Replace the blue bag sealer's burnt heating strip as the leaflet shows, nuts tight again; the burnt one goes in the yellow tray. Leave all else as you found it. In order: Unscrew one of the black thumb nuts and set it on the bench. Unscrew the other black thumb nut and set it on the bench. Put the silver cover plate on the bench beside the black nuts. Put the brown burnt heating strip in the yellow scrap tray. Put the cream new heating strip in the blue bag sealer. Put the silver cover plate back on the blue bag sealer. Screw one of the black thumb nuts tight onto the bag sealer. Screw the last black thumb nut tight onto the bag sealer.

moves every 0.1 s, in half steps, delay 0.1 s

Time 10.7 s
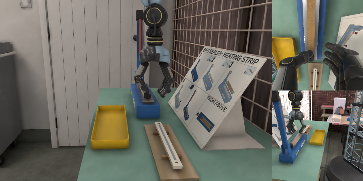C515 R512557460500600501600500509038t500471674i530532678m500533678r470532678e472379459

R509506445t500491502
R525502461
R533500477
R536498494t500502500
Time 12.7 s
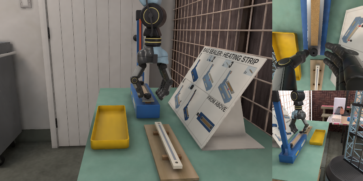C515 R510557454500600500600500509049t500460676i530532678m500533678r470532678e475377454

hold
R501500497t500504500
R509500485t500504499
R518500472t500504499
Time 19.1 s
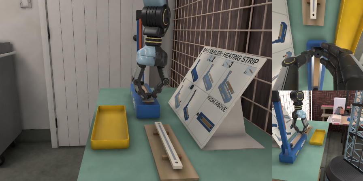C515 R508557454494600499401494490024t500476676i530518678m500524679r470519678e494376426

R500500500t500507498i500497498m500492497r500497499
Rt500505499i500498499m500494498r500498500
Rt500503499r500499500
R499498503i500501500r500501500
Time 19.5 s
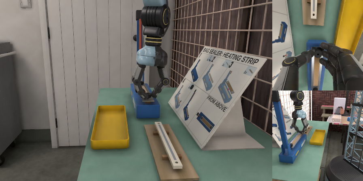C515 R508557454494600499401494490023t500477676i530516677m500523679r470517677e494376426

R499498506r500501500
R500498507t500502499
R499498506
R500496504t500504499
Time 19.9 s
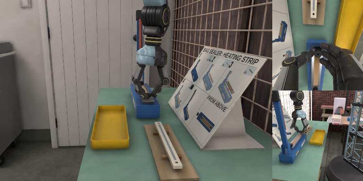C515 R508557455494600499401494491023t500476676i530517677m500523679r470518677e494376426

R500494504t500506499i500499500m500492498r500499500
Rt500507498i500498500r500498500
R500498500
Rt500505498r500499500
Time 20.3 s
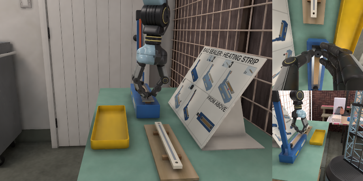C515 R508556455494600499401494491023t500477676i530516677m500523679r470517677e494376426

Rt500504499i500501500m500493498r500501500
Rt500502500
R498496501t500501500i500502501m500494498r500502500
R495488503
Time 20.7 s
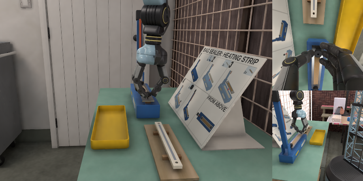C515 R508556455494600499401494491023t500477676i530516677m500524679r470517677e494376426

R482484516
R459488537
R437496558
R422500572
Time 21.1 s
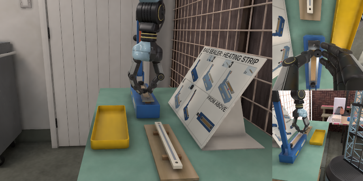C515 R502553460494600500401494491023t500476676i530517678m500523679r470518677e491373429

R417500575
R415500576t500503499
R419512571e440508582
R428534566m500494498
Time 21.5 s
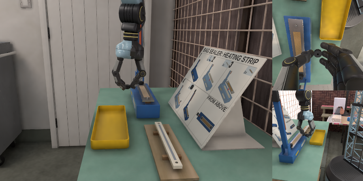C515 R485553476494600499401494491023t500476676i530517678m500523679r470518677e480372445

R444562551
R472586527
R493588507
R500566500t500504499i500499500
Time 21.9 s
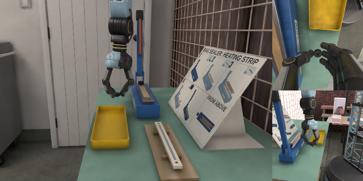C515 R475568484494600499401494491023t500476676i530517678m500523678r470518677e473383460

R500540500
R499526498
R502518499t500502499m500497499
Rt500501500i500501500m500499500
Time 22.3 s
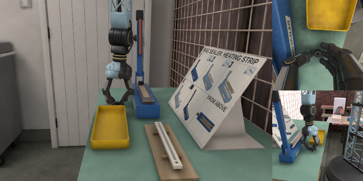C515 R475576484494600499401494491023t500477676i530516678m500523678r470518677e475393463

Rt500499500m500500499r500501500
Rt500498501i500502500m500500499
Rt500497501i500502500r500502500
Rt500496501i500502500m500501500r500502500
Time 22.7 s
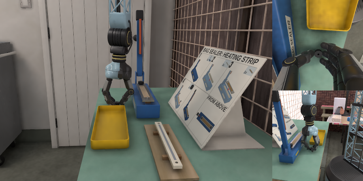C515 R475576484495600499401495491025t500477676i530517678m500526678r470519677e473393465

Rt500492501i500505500m500503500r500505500
Rt500488500i500509500m500505500r500507500
Rt500487500r500507500
R503504501t500487501i500506500m500501500r500505501
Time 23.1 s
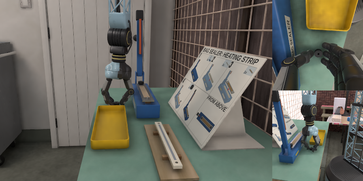C515 R475576484495600499401495491031t500475675i530524678m500529678r470524677e473393465

R504504500t500489501m500498500
Rt500490502
Rt500490502
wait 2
Rt500498501
Rt500501500i500499500m500498499r500498499
R507498500
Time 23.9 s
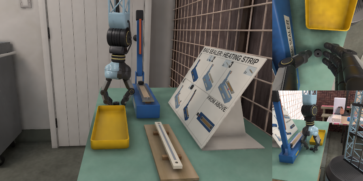C515 R474576484495600500401495491035t500470675i530528678m500528678r470528678e472393466

R504484500m500499500r500499500
R504460500t500498501i500502500m500502500r500502500
R502430499t500497501m500503500
R505410504r500503500
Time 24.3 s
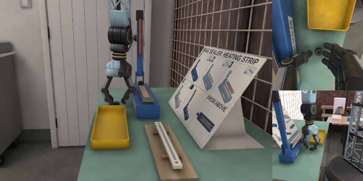C515 R475573485495600499401495491033t500471675i530527678m500527678r470527678e473389463

R514404515
R531418530
R550444551e511474472
R565472568
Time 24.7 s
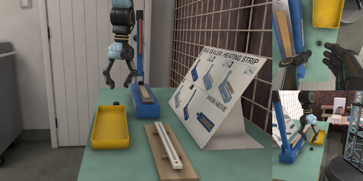C515 R478554488494600500401494491037t500469676i530529678m500529678r470530678e473374455

R571490574
R573498572
R569500570
R559502562
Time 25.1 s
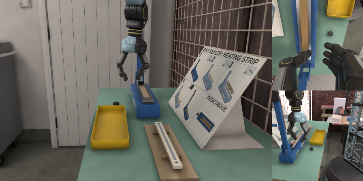C515 R492550502494600499401493491037t500469676i530529678m500530678r470530678e477378453

R542502545
R526500526
hold
hold
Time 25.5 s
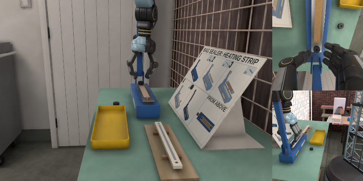C515 R502551512493600499401493491037t500469676i530529678m500530678r470530678e481385453

hold
hold
hold
hold
R500504500500512500500
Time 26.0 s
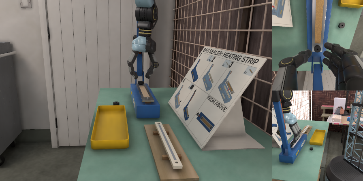C515 R502551512494600499401494491037t500469676i530529678m500530678r470530678e481385453

R500510500500526500500
R499520498500534500500
R501526497502536499500t500502500i500499500m500499500r500499500
R502526499502528499500
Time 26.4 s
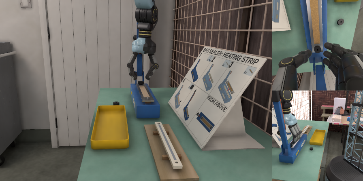C515 R502553512494600500400494506037t500469676i530529678m500530678r470530678e480386455

R501522497500518500500t500510497i500495499m500496499r500495499
R500514500500510500500t500502500i500498500m500498500r500498500
R498504501500506500500t500504500i500496500m500496500r500496500
R498498501500504500500t500502502i500496501m500497501r500497501
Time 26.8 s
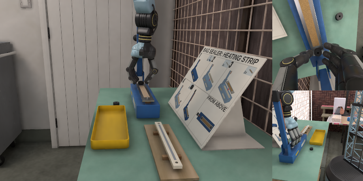C515 R502557512494600501402494521030t500474675i530526677m500527677r470527677e479389457

Rt500503501m500497501r500496501
R502500499500492500500t500504500i500495500m500496500r500496500
R500500500500478500500t500502500i500499500m500499500r500499500
R500500500500448500500t500511496i500495498m500494498r500495498e509508495
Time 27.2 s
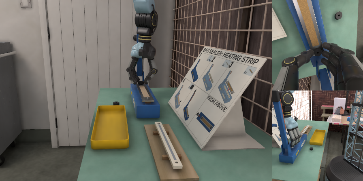C515 R502557512494600501402494521025t500476676i530522678m500524678r470523678e479389457

R499500503500418500500t500519492i500491497m500490497r500491497
R499500503500404500500t500520491i500491496m500489496r500491496
R498500501500402500500t500518493i500493498m500488496r500493498
R496500500500402500500t500514494m500486496
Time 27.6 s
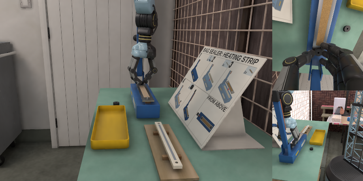C515 R503557512494600498405494471021t500480674i530515676m500525678r470516676e483391454

R496500500500410500500t500510496i500499500m500489497r500499500
R497500499500440500500t500503499i500501500m500496499r500501500
R498500497500474500500t500499500i500502500m500499500r500502500
R498500497500496500500t500499500i500503500m500501500r500503500
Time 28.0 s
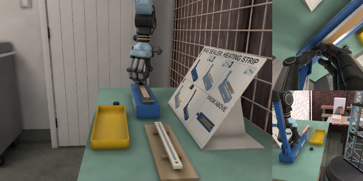C515 R502557513496600496438494422021t500481674i530512675m500526678r470513675e487394451

R498500497500504500500t500499500
R499500498501506497500i500503500r500503500
R499500498501510497500t500497499i500504500m500503499r500504500
R496500498502518499500t500491500i500510502m500506500r500509502
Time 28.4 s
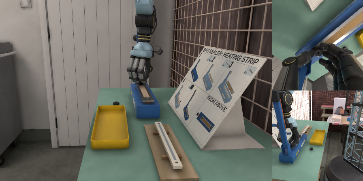C515 R502557513496600496438494422025t500478675i530515675m500527678r470516675e487394450

R496500498506530501500t500486500i500514502m500509500r500513502
R495500496511550503500t500488501i500513503m500506500r500512503
R491502494514566503500t500493501i500509502m500502500r500508502
R489502493515574502500t500498501i500505501m500499500r500505501
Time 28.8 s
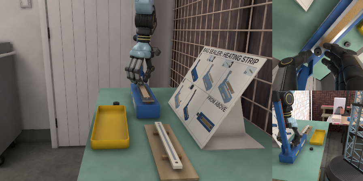C515 R501557512494600502418496442045t500466675i530529677m500534678r470529677e487391449

R489502493517574501500m500498500
R491500496513558499500
R493498497509540499500
R496500498504520500500
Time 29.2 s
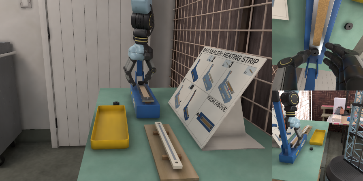C515 R499558511497599514402500482045t500465676i530532678m500533678r470532678e484386450

hold
hold
R497500499
Rt500502499
